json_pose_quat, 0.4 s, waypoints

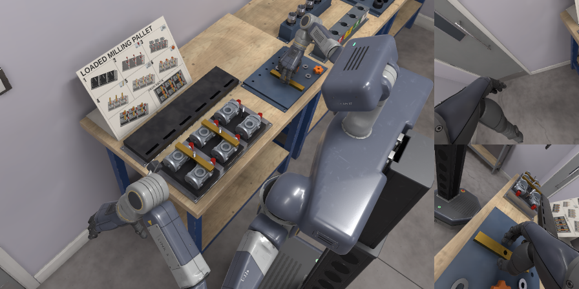R 396 -539 25, 0 0 -100, 10 100 0, 34, tips 15 21 124, 24 69 126, 6 71 126, -10 40 66, -22 39 59. L 403 438 272, -13 7 -99, -93 -35 10, 96, tips 15 12 123, 21 -106 124, 4 -106 125, -13 -107 122, -28 -104 102. Base. Camera -4 662 1215, 31 -50 -81, -83 -56 3
{"right": {"position": [0.396, -0.539, 0.025], "rotation": [0.001, 0.049, 0.999, -0.001], "gripper": 0.034, "thumb": [0.015, 0.021, 0.124], "index": [0.024, 0.069, 0.126], "middle": [0.006, 0.071, 0.126], "ring": [-0.010, 0.040, 0.066], "little": [-0.022, 0.039, 0.059]}, "left": {"position": [0.403, 0.438, 0.272], "rotation": [0.011, 0.817, -0.571, -0.075], "gripper": 0.096, "thumb": [0.015, 0.012, 0.123], "index": [0.021, -0.106, 0.124], "middle": [0.004, -0.106, 0.125], "ring": [-0.013, -0.107, 0.122], "little": [-0.028, -0.104, 0.102]}, "base": [0.000, 0.000, 0.000]}

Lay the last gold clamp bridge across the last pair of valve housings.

{"right": {"position": [0.396, -0.539, 0.014], "gripper": 0.017, "thumb": [0.015, 0.030, 0.125], "index": [0.024, 0.059, 0.126], "middle": [0.006, 0.061, 0.126]}}
